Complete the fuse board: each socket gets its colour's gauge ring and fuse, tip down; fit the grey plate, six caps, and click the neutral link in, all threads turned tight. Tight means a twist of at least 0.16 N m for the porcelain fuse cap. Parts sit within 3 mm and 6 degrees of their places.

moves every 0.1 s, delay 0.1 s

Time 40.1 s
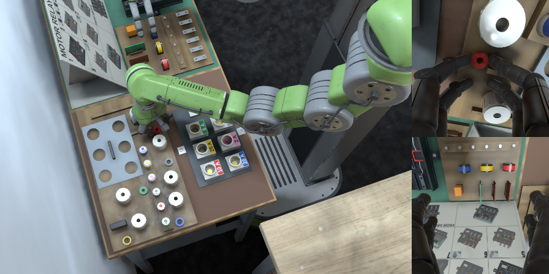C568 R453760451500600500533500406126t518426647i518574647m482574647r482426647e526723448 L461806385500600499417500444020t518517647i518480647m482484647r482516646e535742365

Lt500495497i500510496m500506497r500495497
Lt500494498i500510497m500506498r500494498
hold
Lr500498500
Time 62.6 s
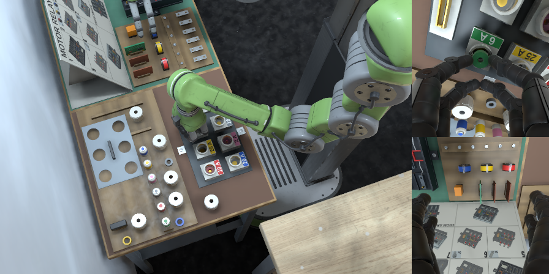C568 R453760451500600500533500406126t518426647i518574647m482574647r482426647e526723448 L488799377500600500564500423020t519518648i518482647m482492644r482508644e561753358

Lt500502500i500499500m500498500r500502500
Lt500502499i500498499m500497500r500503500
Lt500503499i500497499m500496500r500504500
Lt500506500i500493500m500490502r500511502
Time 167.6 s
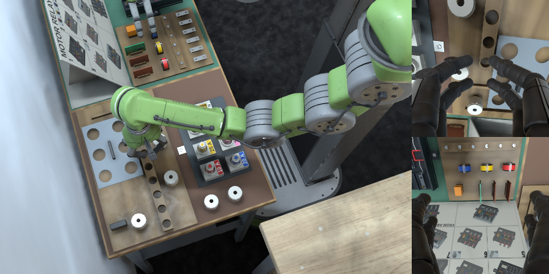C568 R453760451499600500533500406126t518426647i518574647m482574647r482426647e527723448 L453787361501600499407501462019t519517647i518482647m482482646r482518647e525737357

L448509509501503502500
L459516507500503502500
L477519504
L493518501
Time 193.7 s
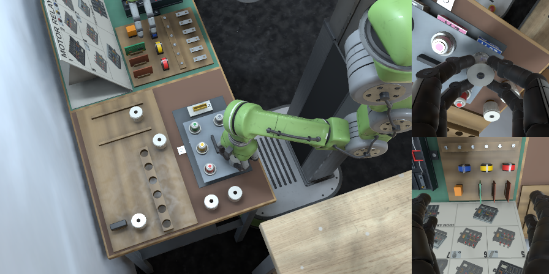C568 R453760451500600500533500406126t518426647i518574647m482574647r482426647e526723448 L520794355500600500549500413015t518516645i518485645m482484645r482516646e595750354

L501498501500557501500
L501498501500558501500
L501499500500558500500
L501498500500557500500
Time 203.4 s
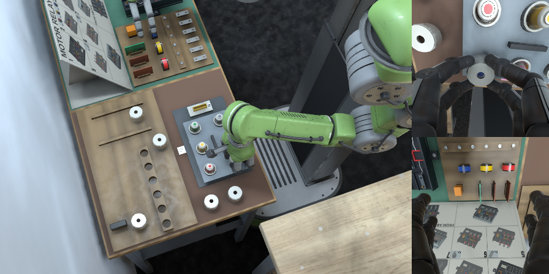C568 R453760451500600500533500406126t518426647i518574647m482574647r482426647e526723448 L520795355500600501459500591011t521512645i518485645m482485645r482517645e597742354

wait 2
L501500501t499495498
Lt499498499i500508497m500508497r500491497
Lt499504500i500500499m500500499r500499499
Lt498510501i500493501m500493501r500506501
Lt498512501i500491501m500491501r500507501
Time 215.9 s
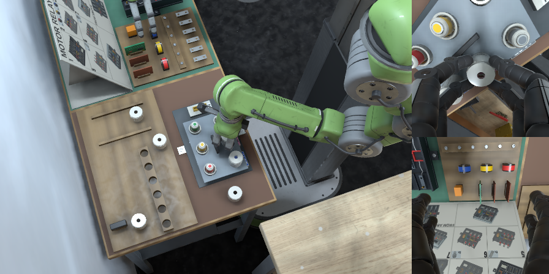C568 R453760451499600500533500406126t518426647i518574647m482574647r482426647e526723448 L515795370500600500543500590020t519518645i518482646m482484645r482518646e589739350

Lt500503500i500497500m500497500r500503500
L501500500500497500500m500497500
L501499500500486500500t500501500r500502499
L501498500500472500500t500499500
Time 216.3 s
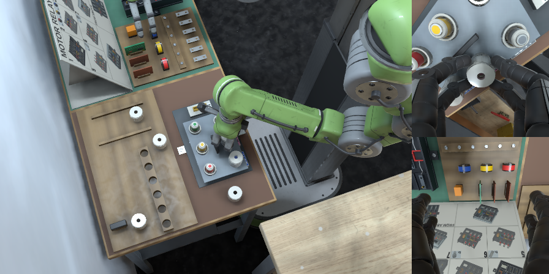C568 R453760451500600500533500406126t518426647i518574647m482574647r482426647e526723448 L515795370500600500539500592026t519521645i518479646m482481645r482520646e589740350

L500498500500457500500t499501500i500498500m500498500r500502500
L501499500500448500500t499501501m500497501r500502501
L501499501500444500500t500502501r500502501
L501499501500443500500i500499501m500498501
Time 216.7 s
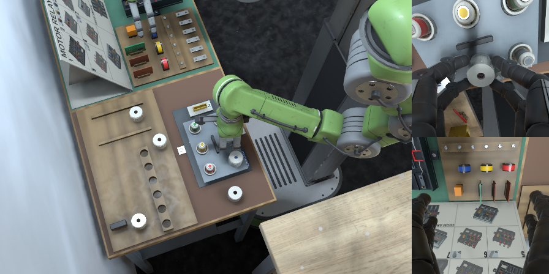C568 R453760451500600500533500406126t518426647i518574647m482574647r482426647e526723448 L515794370500600500475500597028t518522646i518478646m482478646r482522646e589742350

L501499500500443500500t500501500
L501499500500443500500r500501500
L501499500500443500500i500499500m500499500
L501500500500443500500
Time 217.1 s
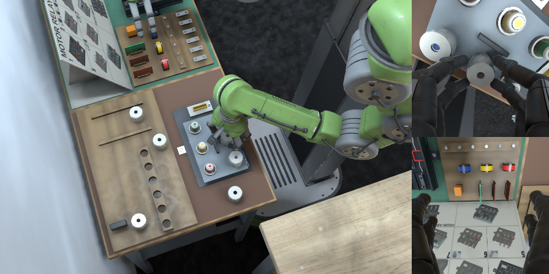C568 R453760451500600500533500406126t518426647i518574647m482574647r482426647e526723448 L515794371500600500411499545030t518523646i518477647m482477646r482523646e589745350

L500500500500443500500
L501500500500443500500
L501499500500443500500
L501499500500443500500
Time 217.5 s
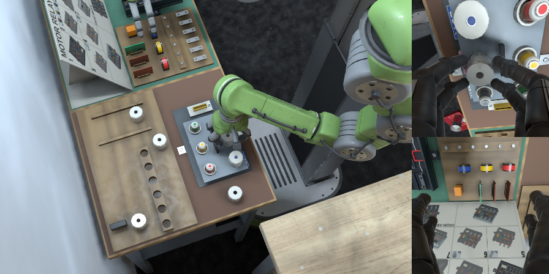C568 R453760451500600500533500406126t518426647i518574647m482574647r482426647e526723448 L515794371499600500407499463031t518523646i518476647m482476646r482523646e588747350

L501500500500443500500
L501500500500443500500
L501500500501443499500
L500500500501443500500
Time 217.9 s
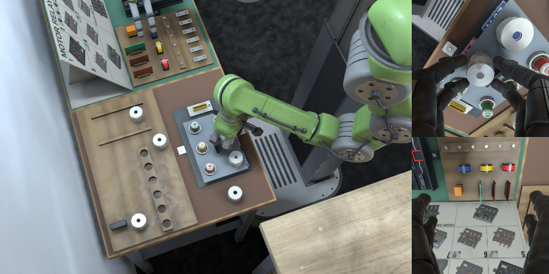C568 R453760451500600500533500406126t518426647i518574647m482574647r482426647e526723448 L515794370499600500466500406031t518523646i518476647m482476646r482523646e587749351

L501500500500443500500
L501499500500443500500
L501499500500443500500
L501500500500442500500
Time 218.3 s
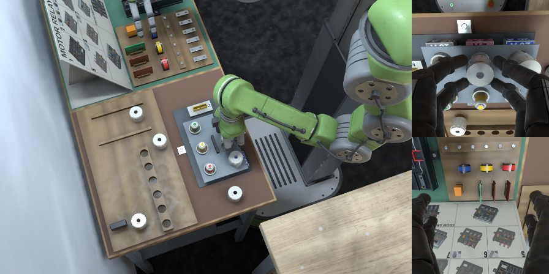C568 R453760451500600500533500406126t518426647i518574647m482574647r482426647e526723448 L515794371500600500548500412031t518523646i518476647m482476646r482523646e587751351

L501500500500443500500
L501500500501443500500t500498500i500503500m500502500r500498500
L501500500501443500500t500496500i500505500m500504500r500496500
L501499500500445500500i500505500m500504500
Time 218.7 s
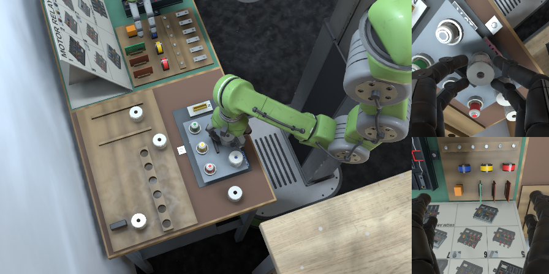C568 R453760451500600500533500406126t518426647i518574647m482574647r482426647e526723448 L515794371500600500598500478029t518522646i518477647m482477646r482523646e586753351

L501499500500453500500t500496500i500505500m500504500r500496500
L501500500500463500500t500496500i500504500m500504500r500496500
L501500500500479500500t500497499i500506498m500505499r500495499
L501500500500492500500t500492497i500512495m500512496r500488496
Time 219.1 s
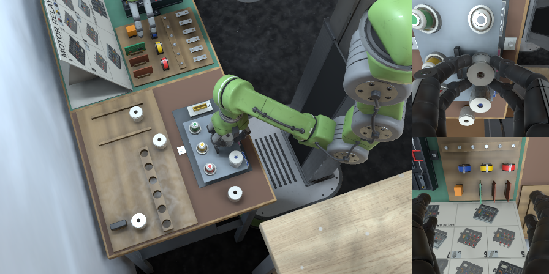C568 R453760451500600500533500406126t518426647i518574647m482574647r482426647e526723448 L515794371500600500592500540020t518518647i518482647m482481647r482518646e586753351

Lt500490496i500516494m500516494r500485494
Li500515494
L501499500500503500500m500514494
L501499500500515500500t500491496r500485494
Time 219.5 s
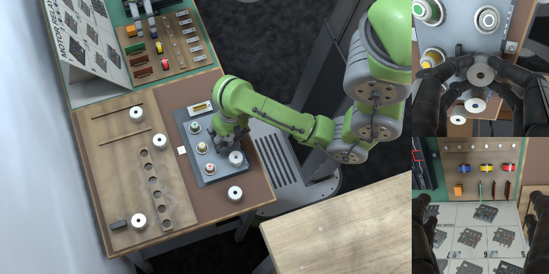C568 R453760451500600500533500406126t518426647i518574647m482574647r482426647e526723448 L515794371500600500591500543016t519516646i518484646m482484646r482517646e586753351

L501499500500529501500i500515494
L501499500500542501500m500514494r500484493
L501499500500552500500t499490496i500516493r500483493
L501499500500556500500m500515494
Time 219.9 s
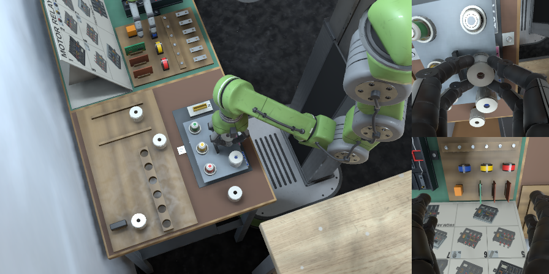C568 R453760451500600500533500406126t518426647i518574647m482574647r482426647e526723448 L515794371500600500600500495016t519516645i518484646m482484645r482517646e586753351

L501499500500557500500
L501499500500557500500
L501499500500557500500
L501499499500557501500
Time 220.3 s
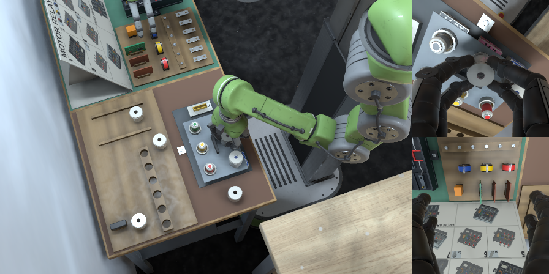C568 R453760451500600500533500406126t518426647i518574647m482574647r482426647e526723448 L515794371500600500563500422015t519516645i518484646m482484645r482517645e587751351

L501499499500558501500
L501499500500558500500
L501499500499557500500
L501499500500557500500
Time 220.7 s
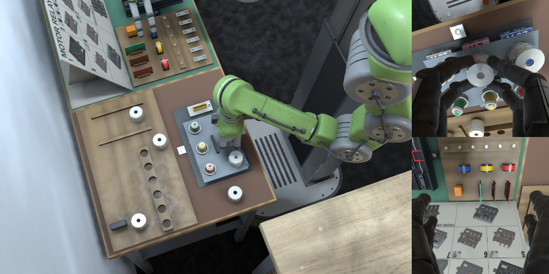C568 R453760451500600500533500406126t518426647i518574647m482574647r482426647e526723448 L515795371500600500483500401015t519516645i518484646m482484645r482517645e587750351

L501499500500557500500
L501499500500557501500
L501499500500557501500
L501499500500557500500
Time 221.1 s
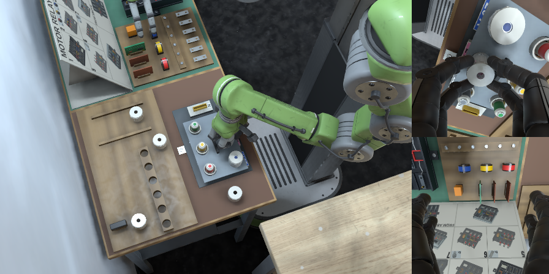C568 R453760451500600500533500406126t518426647i518574647m482574647r482426647e526723448 L515795371500600500415500447015t519516645i518484646m482484645r482517645e588748350

L501499500500557500500
L501499500500557500500
L501499500500557501500
L501499500500557501500
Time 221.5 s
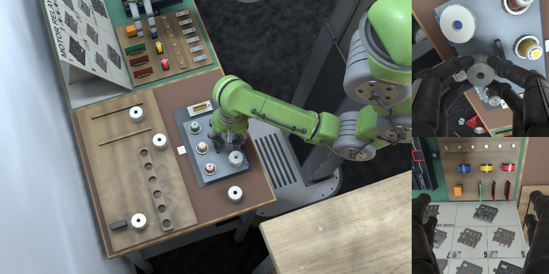C568 R453760451500600500533500406126t518426647i518574647m482574647r482426647e526723448 L515795371500600500404500528015t519516645i518484646m482484645r482517645e588745350

L501499500500557500500
L501499500500557500500
L501499500500558501500
L501499500500558501500
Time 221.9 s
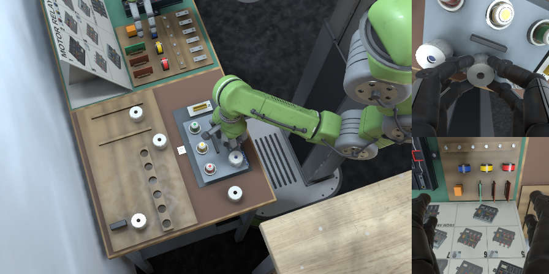C568 R453760451500600500533500406126t518426647i518574647m482574647r482426647e526723448 L515795371500600500458500591015t519516645i518484646m482484645r482517645e589743350

L501499500500556500500t500493497i500512495m500511495r500487495
L501499500500548500500t500498500i500504499m500504499r500496499
L501499500500537500500t500501500i500499500m500499500r500501500
L501499500500521500500t500501500i500499500m500499500r500501500
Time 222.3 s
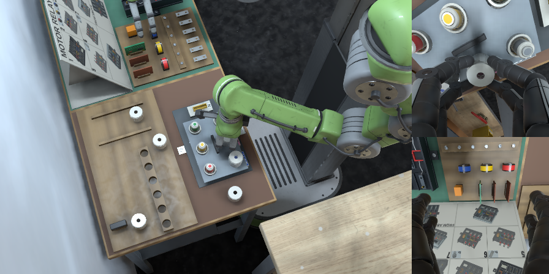C568 R453760451500600500533500406126t518426647i518574647m482574647r482426647e526723448 L515795371500600500531500595017t519517646i518483646m482484646r482517646e589740350

Lt500502500i500499500m500498500r500501500
Lt500502500i500498500m500498500r500502500
Lt500503500i500497500m500497500r500503500
Lt499503500m500497500
L501500500500497500500
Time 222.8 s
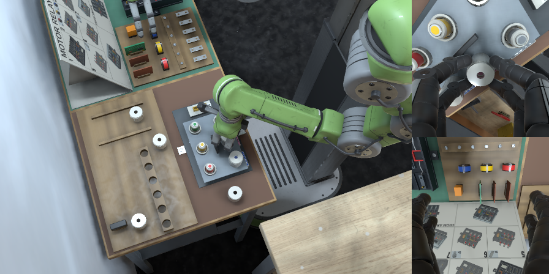C568 R453760451500600500533500406126t518426647i518574647m482574647r482426647e526723448 L515795371500600500543500590024t519520646i518480646m482480646r482521646e589740350

L501500500500486500500t500501500i500498500m500498500
L501499500500472500500t500501500i500498500m500498500r500501500
L501499500500458500500t500502500i500498500r500502500
L501500500500448500500t500502501m500498501
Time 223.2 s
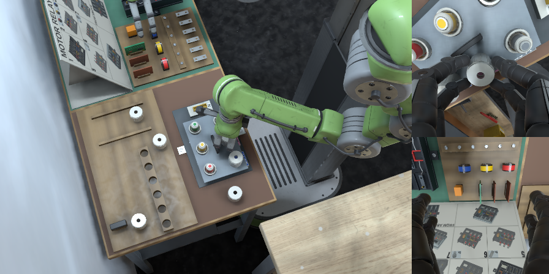C568 R453760451500600500533500406126t518426647i518574647m482574647r482426647e526723448 L515795371500600500515500599028t518522646i518478646m482478646r482522646e589741350

L501500500500444501500
L501500500500443500500i500499500
L501499500500443500500
L501499500500443500500
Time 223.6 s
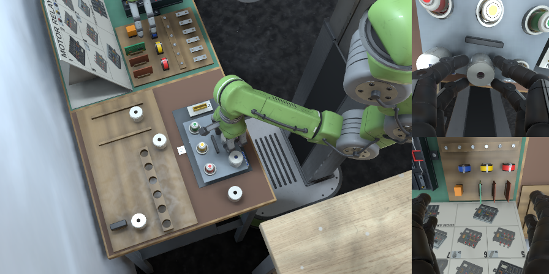C568 R453760451500600500533500406126t518426647i518574647m482574647r482426647e526723448 L515795371500600500437500578031t518524647i518477646m482476647r482524646e589744350

L501500500500443500500
L500500500500443500500
L501500500500443500500
L501499500500443500500
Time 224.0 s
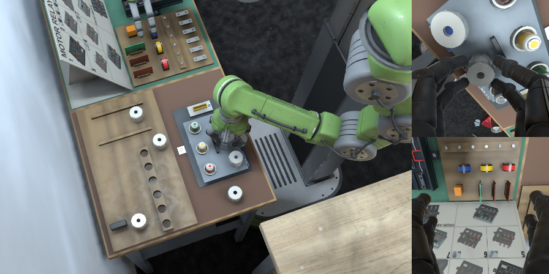C568 R453760451500600500533500406126t518426647i518574647m482574647r482426647e526723448 L515795371499600500400499505031t518524647i518476646m482476647r482524646e588747350

L501499500500443500500
L501500500500443500500
L501500500500443500500
L501500500500443500500
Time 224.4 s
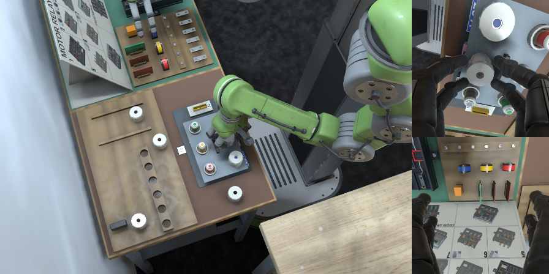C568 R453760451500600500533500406126t518426647i518574647m482574647r482426647e526723448 L515795370499600500430500428031t518524647i518476646m482476647r482524646e588749351

L501499500500443500500
L501499500501443500500
L501500500501443500500
L500500500500443500500
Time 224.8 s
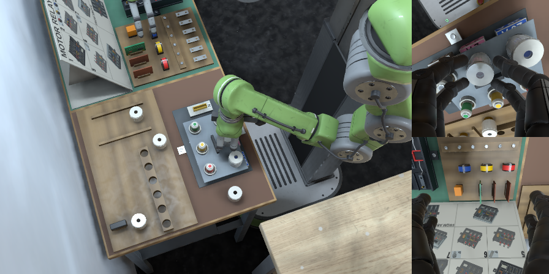C568 R453760451500600500533500406126t518426647i518574647m482574647r482426647e526723448 L515795371500600500508500400031t518524647i518476646m482476647r482524646e587751351

L501500500500443500500
L501500500500443500500
L501499500500443500500
L501499500500443500500t500497500i500502501m500504500r500498501
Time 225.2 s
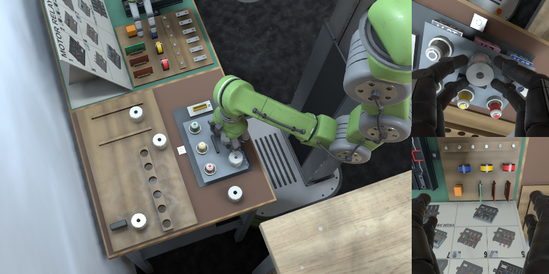C568 R453760451500600500533500406126t518426647i518574647m482574647r482426647e526723448 L515795371500600500580500440031t518524647i518476646m482476647r482524646e587752351

L501500500501443500500t500495500i500504501m500506500r500496501
L501500500501444500500t500495500i500504500
L501499500500452500500t500496500i500506500m500505500r500494500
L501499500500463500500t500496499i500506498m500506498r500494498
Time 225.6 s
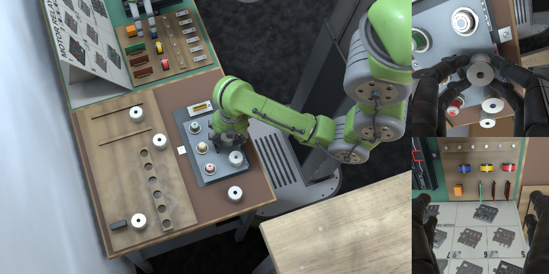C568 R453760451500600500533500406126t518426647i518574647m482574647r482426647e526723448 L515795371500600500598500518023t518519647i518480647m482481647r482520647e586753351

L501500500500479500500t500491497i500513495m500513495r500487495
Lt500486494i500518492m500520491r500482492
Lt500488495i500516494m500518493r500484494
Lt500491497i500512496m500514495r500488496
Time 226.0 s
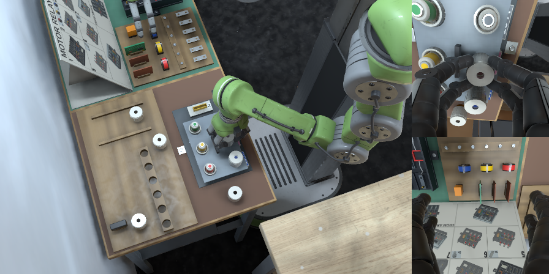C568 R453760451500600500533500406126t518426647i518574647m482574647r482426647e526723448 L515795371500600500591500542016t519516646i518484645m482484646r482516646e586754351

L501499500500502501500t500490496i500513495m500515494r500487495
L501499500500515501500
L501499500500531500500t499491496r500487495
L501499500500546500500m500513494
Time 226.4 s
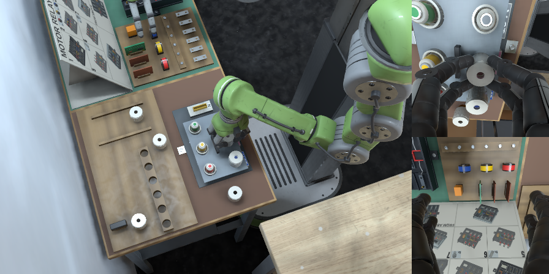C568 R453760451500600500533500406126t518426647i518574647m482574647r482426647e526723448 L515795371500600500596500528016t519516646i518484646m482484646r482516646e587753351

L501499500500555500500t499491496m500514494
L501499500499558500500t499489496i500516494m500516494r500485494
L501499500499559500500t500488495m500517493r500484493
L501499500500559500500i500517493
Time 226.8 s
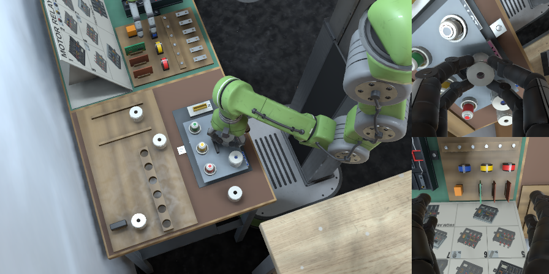C568 R453760451500600500533500406126t518426647i518574647m482574647r482426647e526723448 L515795371500600500587500451016t519516646i518484646m482484646r482516646e587752351

L501499500500560500500
L501499500500560500500
L501499500500559500500
L501499500500559500500i500516494r500485494
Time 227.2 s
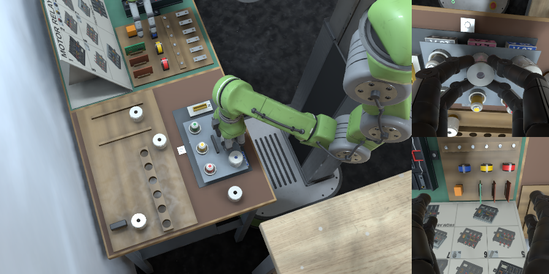C568 R453760451500600500533500406126t518426647i518574647m482574647r482426647e526723448 L515795371500600500517500401016t519516646i518484646m482485646r482516645e587751351

L501499499500559501500
L501499499500560501500
L501499499500560500500
L501499500500559500500
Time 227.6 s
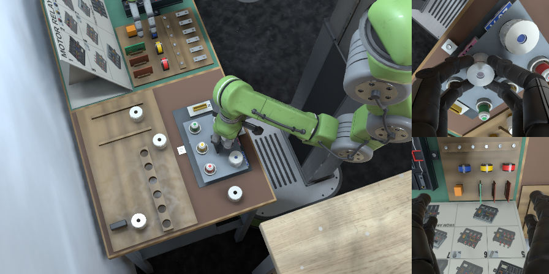C568 R453760451500600500533500406126t518426647i518574647m482574647r482426647e526723448 L515795371500600500435500424016t519516646i518484646m482485646r482516645e588749351

L501499499500559500500t499490496i501516494m501516494
L501499499500559501500
L501499499500559501500
L501499500500560501500i501515494m501516493r501486495
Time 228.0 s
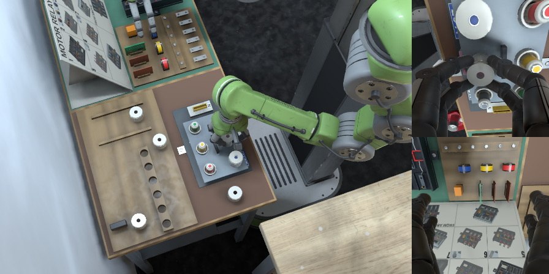C568 R453760451500600500533500406126t518426647i518574647m482574647r482426647e526723448 L515796371500600500400500501016t519516646i518484646m482485646r482516645e588747350

L501499500500559500500
L501499499500553500500i501515494m501515494r501487495
L500499500500545501500
L500499500500534501500
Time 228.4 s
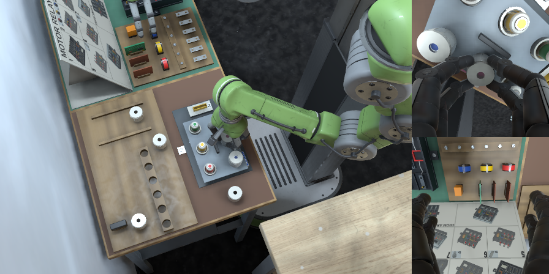C568 R453760451500600500533500406126t518426647i518574647m482574647r482426647e526723448 L515796371500600500433500574016t519516646i518484646m482485646r482516646e589744350

L501499500500524500500
L500499500500519500500t499491496i501514494m501514494r501487495
L500499500500518500500t498492497i501514495m501512495r501487495
L500499500500517501500i501513495m501512495r501488495
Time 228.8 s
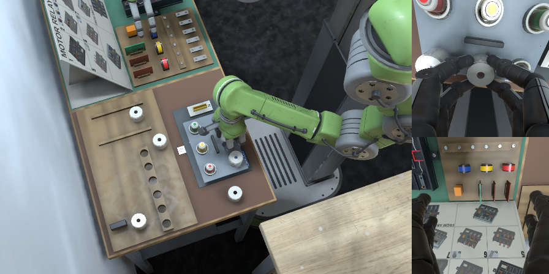C568 R453760451500600500533500406126t518426647i518574647m482574647r482426647e526723448 L515796371500600500462500593015t520515645i518484646m482486646r482516646e589743350

L500499500500518501500i501513495m501511495r501488495
L500499500500518500500i501513495m501511495r501488495
L500499500500518500500i501513495m501510496r501487496
L500499500500519500500t498494498i501514495m501509497r501488496
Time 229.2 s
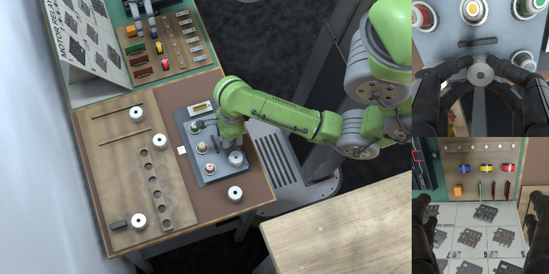C568 R453760451499600500533500406126t518426647i518574647m482574647r482426647e526723448 L515796371500600500486500599015t520514645i518483646m482487645r482516645e589743350

L499498500500519500500t497495498i502513495m502507497r502490496
L500500500500493500500m500507496
hold
hold
